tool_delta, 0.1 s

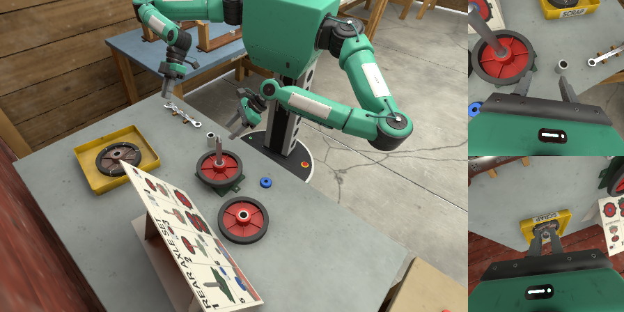R -251 601 876, -28 78 -56, 71 -23 -67, 18. L -2 650 734, -65 75 -14, -20 0 98, 57. Base. Camera 764, 1 73 68, 100 -2 0

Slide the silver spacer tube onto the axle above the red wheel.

R500500500500500500482 L509539524493498507500 B500500500
